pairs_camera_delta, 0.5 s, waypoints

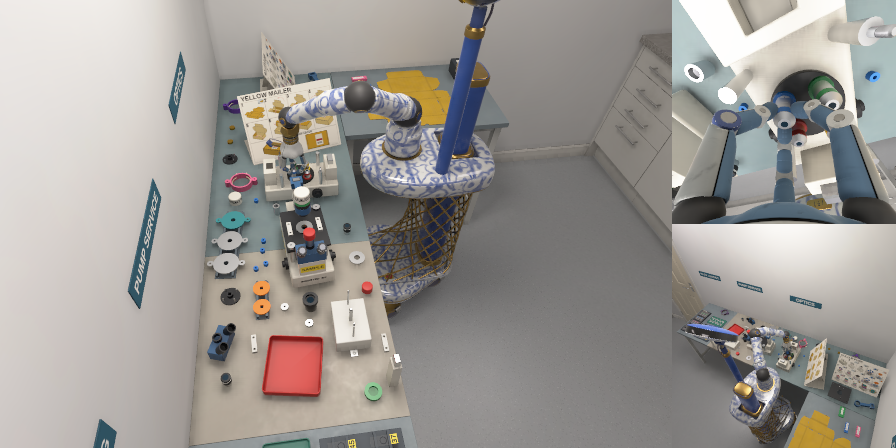R -170 -216 1755, 0 66 75, 72 -52 46, 18, tips 0 -16 147, 15 8 146, -15 10 146. Base. Camera 2093, 0 -66 -75

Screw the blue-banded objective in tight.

position x=+1 y=-1 z=+0 rotation rx=+0.2 ry=+31.1 rz=+35.0 grip=-15 thumb thumb_x=+0 thumb_y=+21 thumb_z=-12 index index_x=-27 index_y=-10 index_z=-17 middle middle_x=+21 middle_y=-20 middle_z=-17 | base forward=+0 left=+0 turn_left=+0.0
